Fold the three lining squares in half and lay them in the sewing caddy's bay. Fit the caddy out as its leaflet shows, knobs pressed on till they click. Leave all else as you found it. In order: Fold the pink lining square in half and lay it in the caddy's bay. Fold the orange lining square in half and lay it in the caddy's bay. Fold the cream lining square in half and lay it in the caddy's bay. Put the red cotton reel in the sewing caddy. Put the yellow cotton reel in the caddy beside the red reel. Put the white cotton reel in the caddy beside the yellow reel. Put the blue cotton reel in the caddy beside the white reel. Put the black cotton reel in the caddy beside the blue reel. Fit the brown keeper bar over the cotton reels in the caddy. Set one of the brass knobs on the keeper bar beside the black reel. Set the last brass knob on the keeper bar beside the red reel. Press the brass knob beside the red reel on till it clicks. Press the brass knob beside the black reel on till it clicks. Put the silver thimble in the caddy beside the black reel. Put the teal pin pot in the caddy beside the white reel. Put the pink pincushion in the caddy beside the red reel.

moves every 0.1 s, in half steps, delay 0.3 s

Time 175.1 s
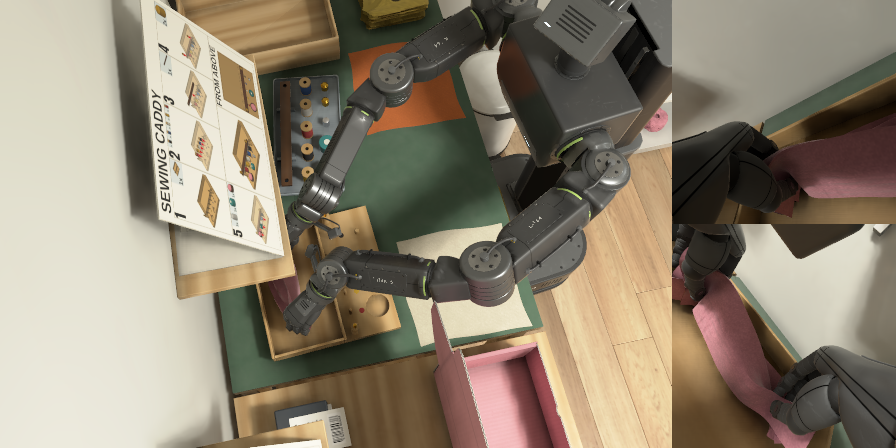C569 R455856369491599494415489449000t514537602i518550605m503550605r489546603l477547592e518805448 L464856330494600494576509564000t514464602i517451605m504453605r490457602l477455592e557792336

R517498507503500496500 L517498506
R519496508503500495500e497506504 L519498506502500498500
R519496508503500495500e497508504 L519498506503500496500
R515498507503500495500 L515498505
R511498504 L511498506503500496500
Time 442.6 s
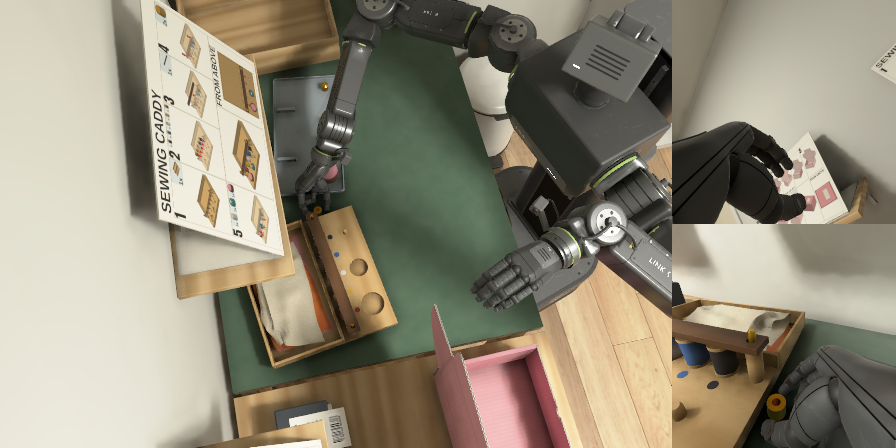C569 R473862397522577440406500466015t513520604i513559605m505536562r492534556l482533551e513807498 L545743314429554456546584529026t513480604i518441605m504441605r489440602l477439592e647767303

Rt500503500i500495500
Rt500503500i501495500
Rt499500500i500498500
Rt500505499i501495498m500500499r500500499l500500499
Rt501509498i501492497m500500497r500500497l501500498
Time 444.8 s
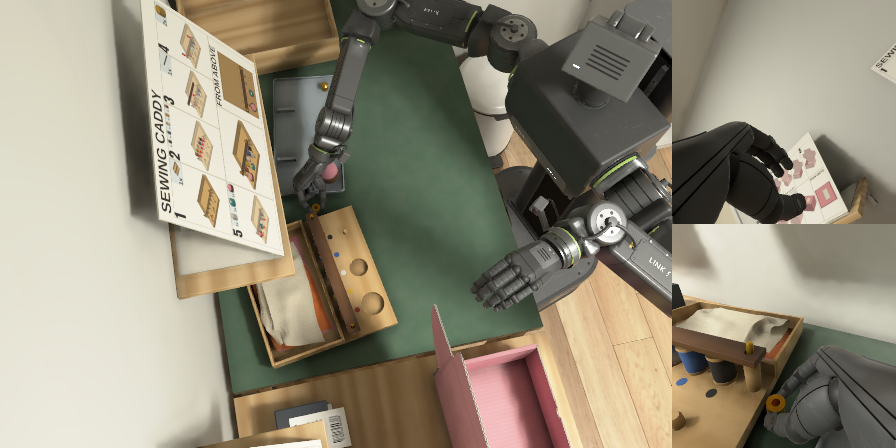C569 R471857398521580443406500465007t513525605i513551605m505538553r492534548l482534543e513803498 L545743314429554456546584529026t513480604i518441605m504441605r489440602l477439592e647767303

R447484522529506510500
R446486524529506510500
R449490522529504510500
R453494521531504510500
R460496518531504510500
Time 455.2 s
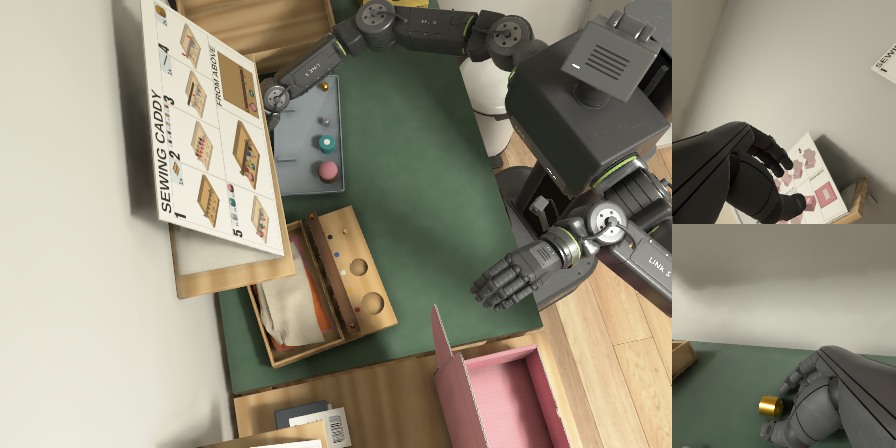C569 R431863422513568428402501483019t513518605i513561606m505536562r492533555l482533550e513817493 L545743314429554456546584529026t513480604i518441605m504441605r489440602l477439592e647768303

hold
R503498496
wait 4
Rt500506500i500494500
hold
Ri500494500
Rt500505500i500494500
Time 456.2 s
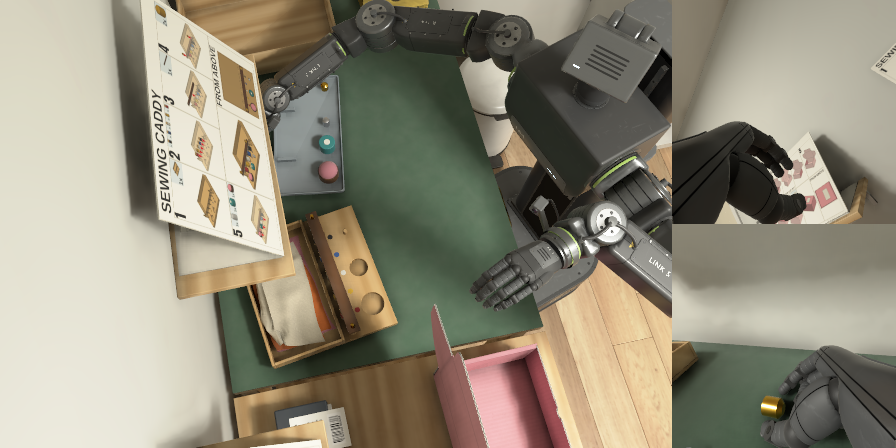C569 R431863421513568428401501483018t513518605i513561606m505536562r492533555l482533550e513817493 L545743314429554456546584529026t513480604i518441605m504441605r489440602l477439592e647768303

Rt500504500i500494500
Rt500504500i500494500
Rt500503499i500496499
Rt500508498i501492497m500500498r500501498l500500498
Rt501509497i502490496m500500497r500500497
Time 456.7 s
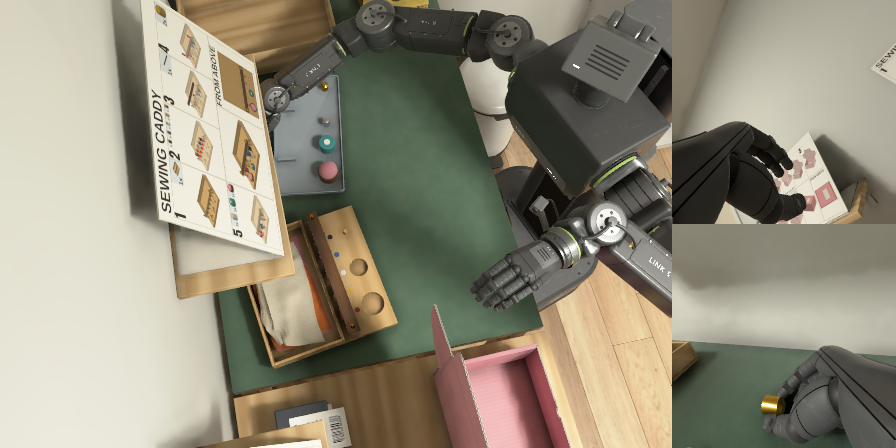C569 R431863421513568428401501483008t513525605i513553606m505536562r492533555l482533550e513817493 L545743314429554456546584529026t513480604i518441605m504441605r489440602l477439592e647768303

Rt501511497i502489497l501500498
Rt501511497m500500497r500500498l501500498
Rt501508498i501493498m500500497r500500498
Rt500506499i500495499r500500498l500500498
Rt501506499m500500498r500501498
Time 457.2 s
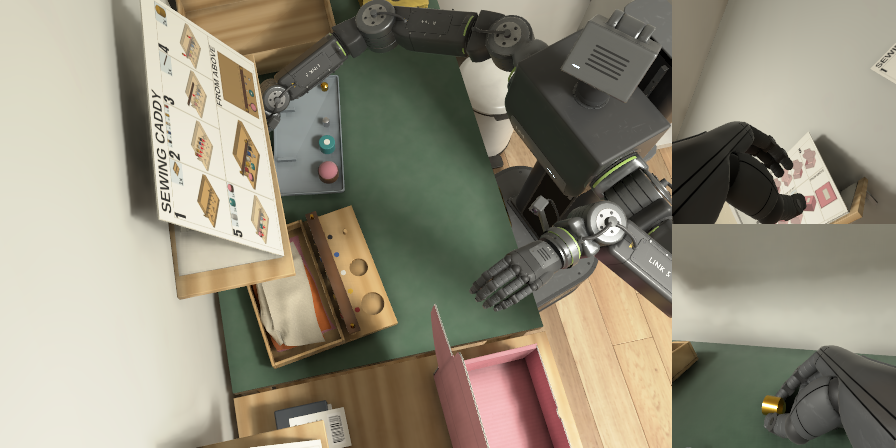C569 R431863421513568428401501483006t513525605i513551606m505536560r492533553l482533548e513817493 L545743314429554456546584529026t513480604i518441605m504441605r489440602l477439592e647768303

Rl500501499
Ri501494498r500501500
R502496500
R502490500504500501500
R504482499507500504500
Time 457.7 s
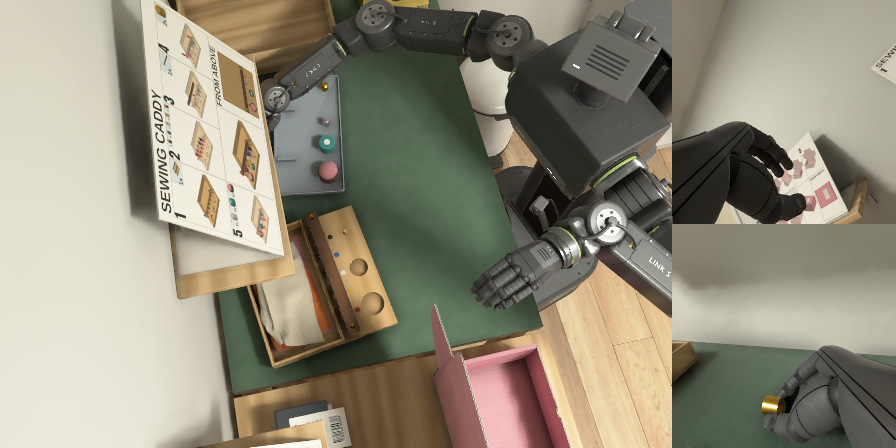C569 R431863421513568428402501483007t513525605i513552606m506537556r492534550l482533546e513817493 L545743314429554456546584529026t513480604i518441605m504441605r489440602l477439592e647768303

R505470497513498505500
R506462493519498506500
R508458489525496507500
R511456486529492508500
R514456482531490510500e491448492
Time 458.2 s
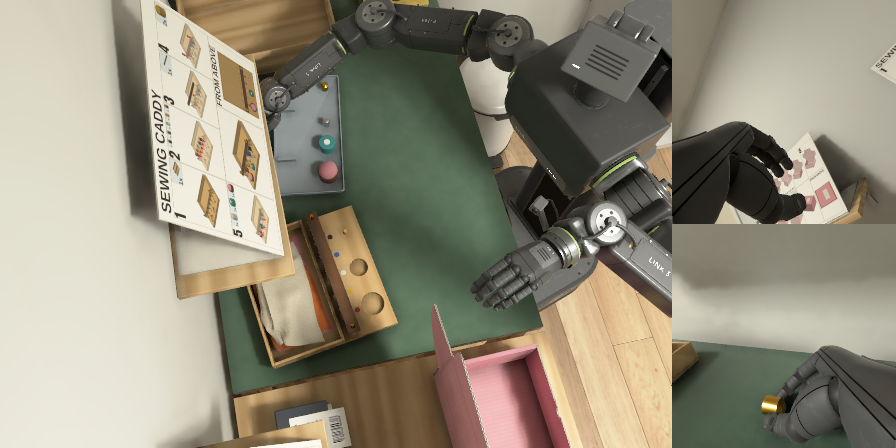C569 R432860421512572432402500482007t513525605i513552606m506537556r492535550l482534546e512813493 L545743314429554456546584529026t513480604i518441605m504441605r489440602l477439592e647768303

R517458479533488511500e492450488
R521460476533488511500e493454486
R524462474531488510500e493460484
R526466471531488510500
R529468469531488510500
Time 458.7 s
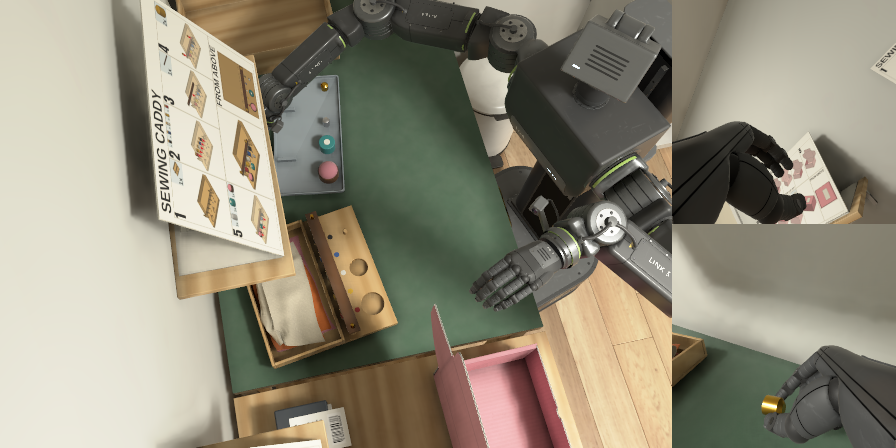C569 R434852418511585449403498476007t513525605i513552606m506537556r492535550l482534546e510802492 L545743314429554456546584529026t513480604i518441605m504441605r489440602l477439592e647768303

R533470468533488511500
R533470468533488511500
R535474466533490511500
R533476468533490511500t500508498m500500501
R535478466531488510500t500507498
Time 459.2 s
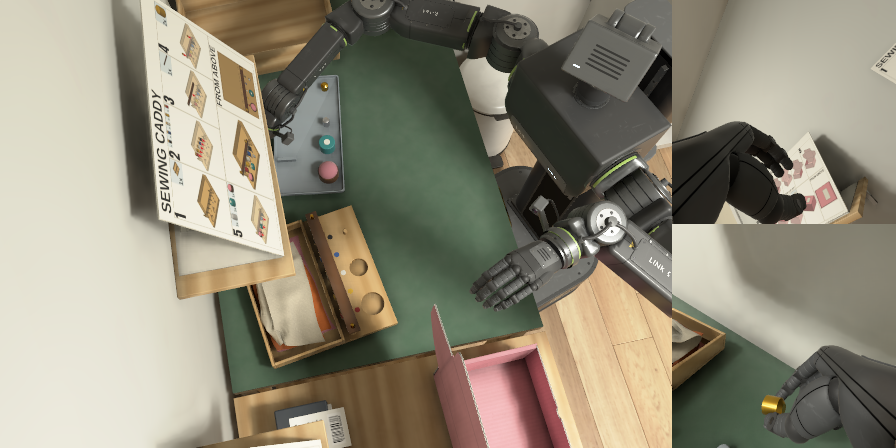C569 R439846413508595470405497467007t513525605i513552606m506537556r492535550l482534546e509795488 L545743314429554456546584529026t513480604i518441605m504441605r489440602l477439592e647767303

R535480468531488510500
R535482468531488510500
R535484468530486512500
R535484468527484516500
R537486469525484517500
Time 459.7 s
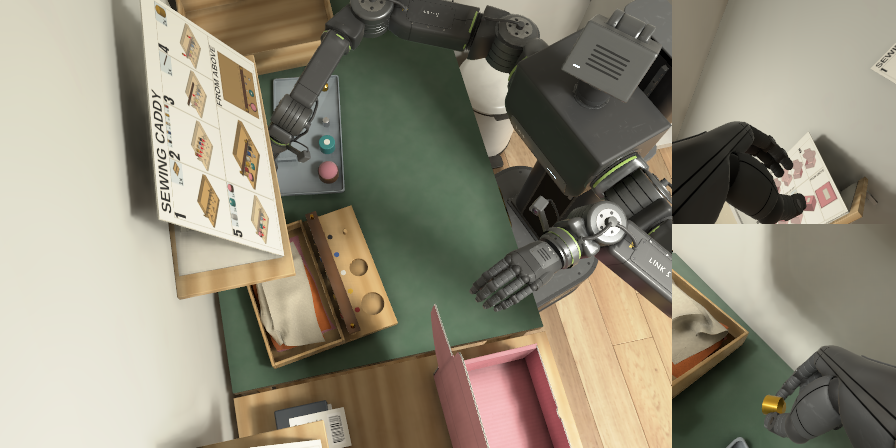C569 R446842406502600493409499460006t512525605i513552606m506537557r492535550l482534546e507790482 L545743314429554456546584529026t513480604i518441605m504441605r489440602l477439592e647767303

R538488471525484517500
R539488469525484517500
R541490469525482517500
R541490469525482517500e501476465
R541490469525482517500
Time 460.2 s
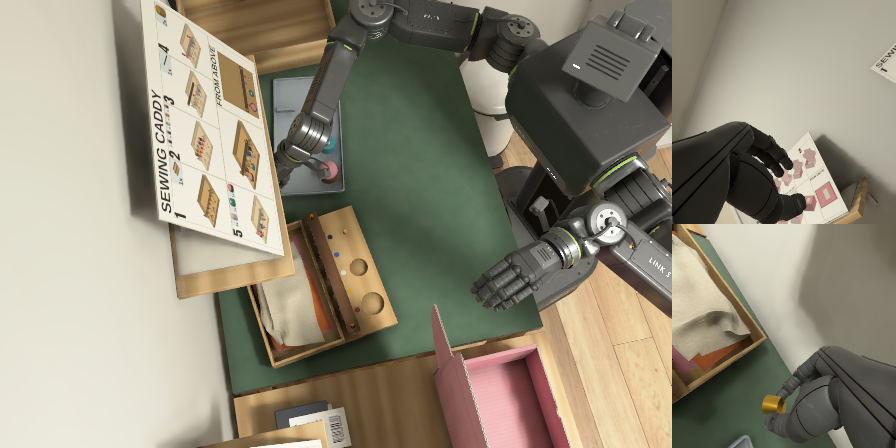C569 R452839400490599512414498450006t512525605i513552606m506537557r492535550l482534546e506786476 L545743314429554456546584529026t513480604i518441605m504441605r489440602l477439592e647767303

R542492472525482517500
R542492472525484517500
R542494474525484517500
R540494473523484519500
R538496475523482519500
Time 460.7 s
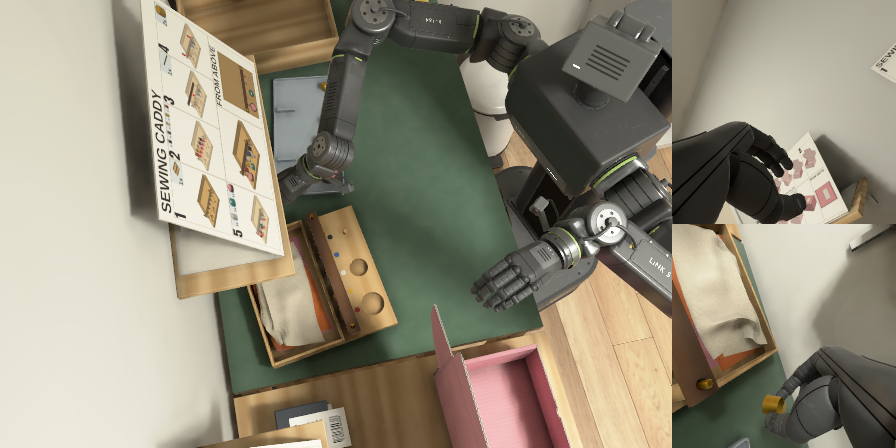C569 R460837394475593528421498438006t512525605i513552606m506537557r492535550l482534546e507781468 L545743314429554456546584529026t513480604i518441605m504441605r489440602l477439592e647767303

R537500477523482519500e508474459
R535504479523482519500e511468453
R532510484521484518500e511474457
R529516488515484517500
R522516492512488513500
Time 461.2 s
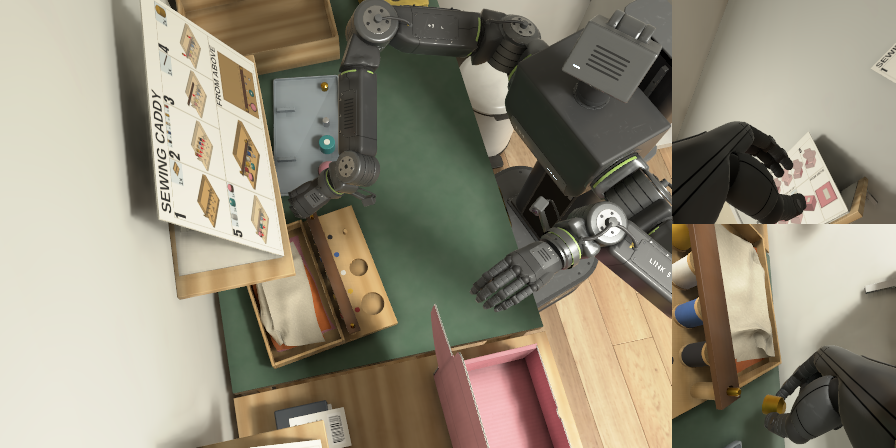C569 R467837389459583539430499429006t512525605i513552606m506537557r492535551l482534546e508777460 L545743314429554456546584529026t513480604i518441605m504441605r489440602l477439592e647767303

R515514495508490510500
R509508498
hold
hold
R502500502
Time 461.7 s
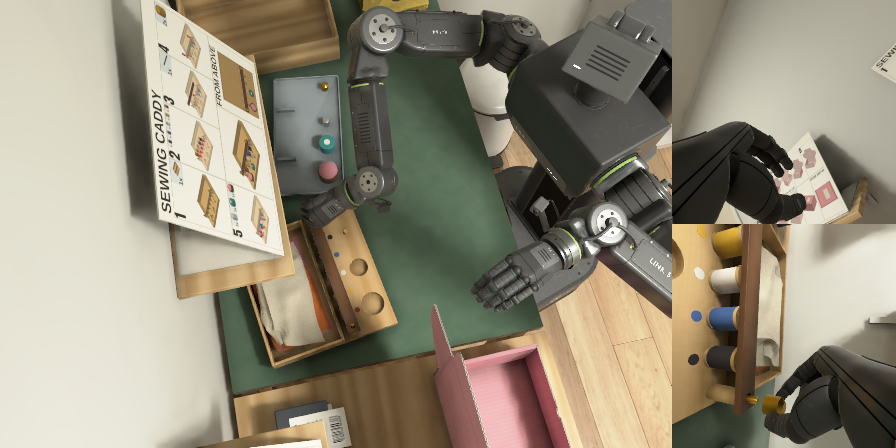C569 R472839386447574542437500422006t513525605i513552606m506537557r492535551l482534546e509775455 L545743314429554456546584529026t513480604i518441605m504441605r489440602l477439592e647767303

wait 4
R501498504
hold
R499498504
hold
hold
hold
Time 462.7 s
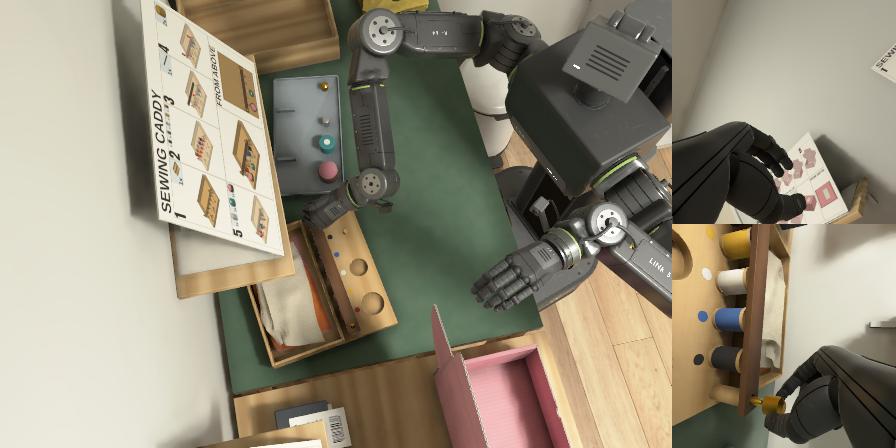C569 R472840386447573542437500422006t513525605i513552606m506537557r492535551l482534546e509775455 L545743314429554456546584529026t513480604i518441605m504441605r489440602l477439592e647767303

R502500502
R502500502498500498500
R502500502495500495500
R502500502495500495500
R502502502495500495500
hold
R502504500
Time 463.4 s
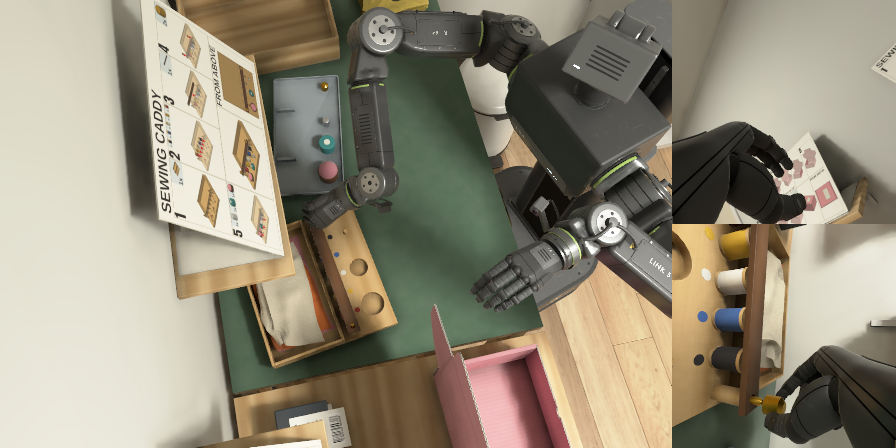C569 R472840386448575541437499422006t513525605i513552606m506537557r492535551l482534546e508776456 L545743314429554456546584529026t513480604i518441605m504441605r489440602l477439592e647767303

R502504502
R502506502
R502506502
hold
R502504502
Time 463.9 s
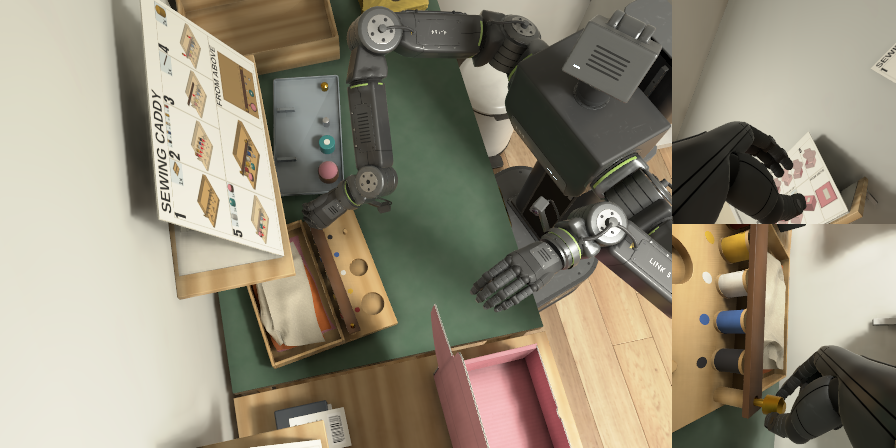C569 R472841386449576540437499422006t513525605i513552606m506537557r492535551l482534546e508776457 L545743314429554456546584529026t513480604i518441605m504441605r489440602l477439592e647767303

R502504502
R502506502
R500506502
R500506502
R502506502
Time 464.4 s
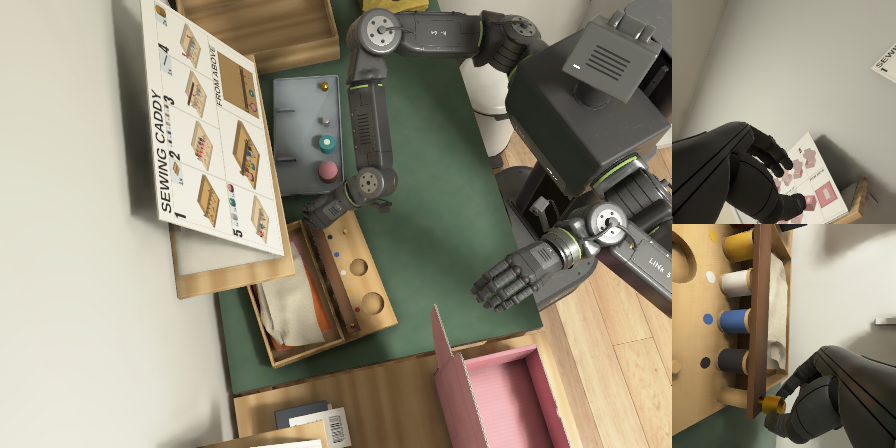C569 R472842386449576540437499422006t513525605i513552606m506537557r492535551l482534546e508777456 L545743314429554456546584529026t513480604i518441605m504441605r489440602l477439592e647767303

hold
hold
hold
hold
Rt500503499i500497499
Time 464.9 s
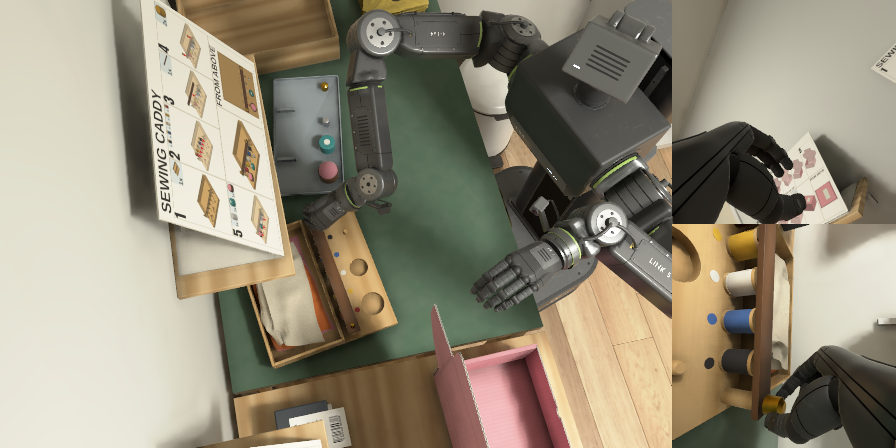C569 R472844386449576540437499422006t513525605i513552606m506537557r492535551l482534546e508778456 L545743314429554456546584529026t513480604i518441605m504441605r489440602l477439592e647767303

Rt500499500i500499500
Ri500501500
Rt500498500i500502500
Rt500498500i500502500
Rt500497500i500503500
Rt500495500i500506500m500500502r500500502l500500501
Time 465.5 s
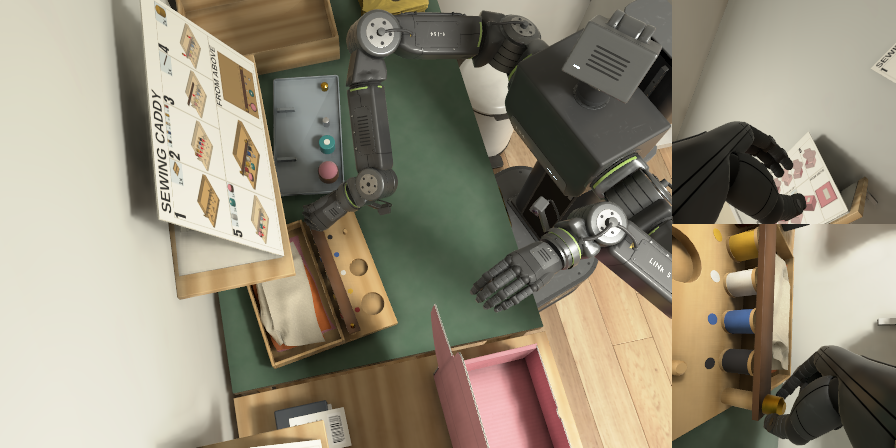C569 R472844386449576540437499422009t512524605i513554606m506537557r492535551l482534546e508778456 L545743314429554456546584529026t513480604i518441605m504441605r489440602l477439592e647767303

Rt500496500m500499503l500500502
Rt500498500i500503500m500500504l500500502
Rr500500502
Rl500500501
Rm500500501l500500501
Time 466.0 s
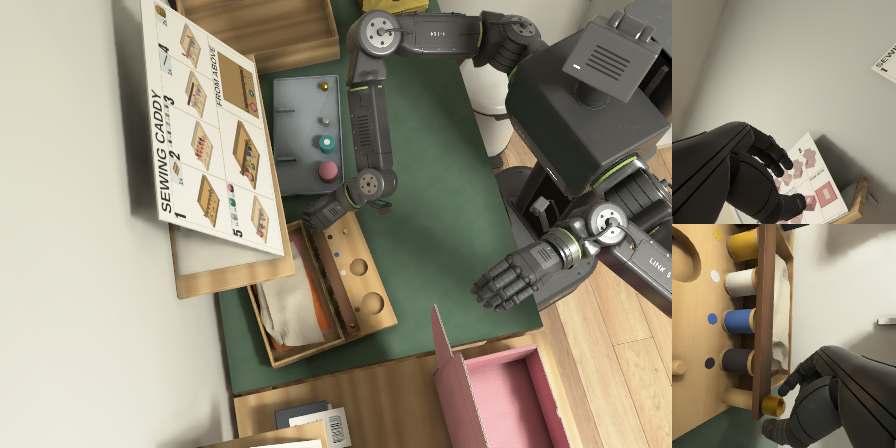C569 R472844386449576540437499422016t512519605i513560606m506536560r492535552l482534547e508778456 L545743314429554456546584529026t513480604i518441605m504441605r489440602l477439592e647767303

Rr500500502l500500501
Rl500500501
hold
Rr500499501l500499501
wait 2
R500498502496502497500
R500498502495502493500
R498498502490504488500
R498496502487506485500
R495496503482508480500
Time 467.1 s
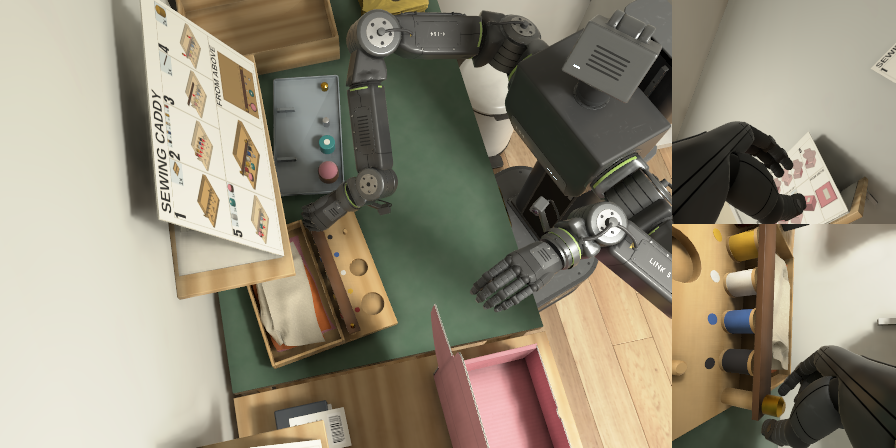C569 R472844386450577540437499422017t512519605i513560606m506536562r492533556l482533550e508778457 L545743314429554456546584529026t513480604i518441605m504441605r489440602l477439592e647767303

R495496505480510478500
R495496505478510475500
R495496505477512475500
R497496505477512475500
R497496504475512474500
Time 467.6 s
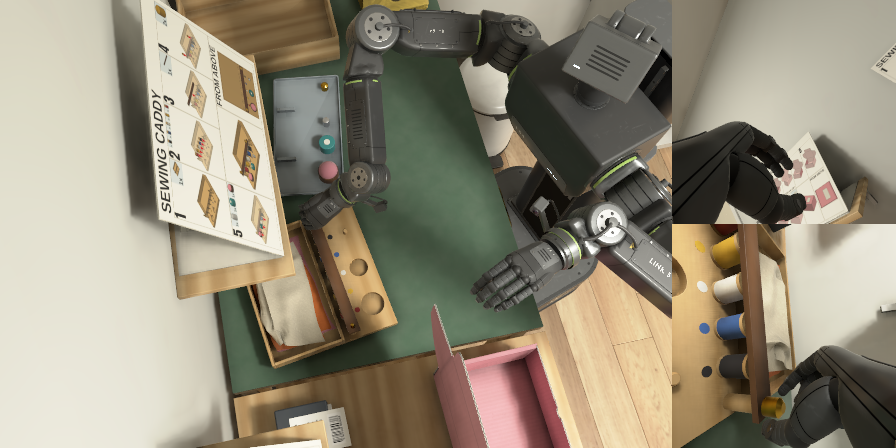C569 R472844386462586533433499426017t512519605i513560606m506536562r492533556l482533550e507779461 L545743314429554456546584529026t513480604i518441605m504441605r489440602l477439592e647767303

R497496505474512476500
R497496505474512478500
R497498505474512478500
R497498505474512478500
R497500505478512479500
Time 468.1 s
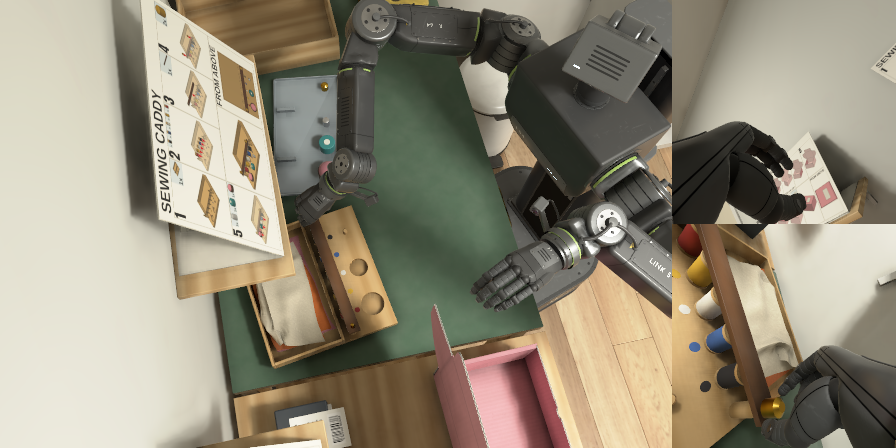C569 R471843386481596520427500432017t512519605i513560606m506536562r492533556l482533550e506782468 L545743314429554456546584529026t513480604i518441605m504441605r489440602l477439592e647767303

R499498506479510482500
R499498506485508485500
R499498504488506489500
hold
hold
